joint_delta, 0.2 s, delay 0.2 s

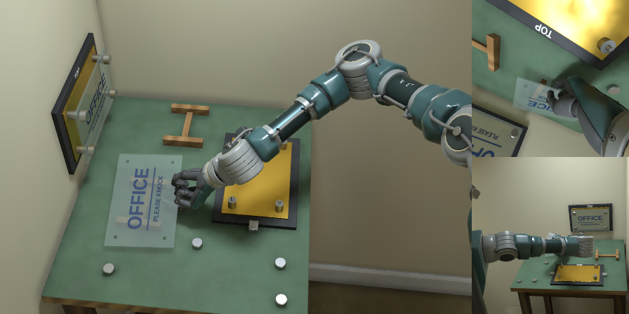R joints 30 73 -52 101 25 -54 -105, 560 -472 919, 87 -47 -16, -14 7 -99, 0, tips 27 69 107, 22 82 126, 5 40 66, -13 89 122, -21 37 55. Torso joints 748. Base. Camera 597 399 1919, -15 -67 -73, -98 21 1

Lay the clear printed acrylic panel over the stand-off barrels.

R492570511573530490520500t501506494i500487499m500500498r500494500l500500500 B500500500
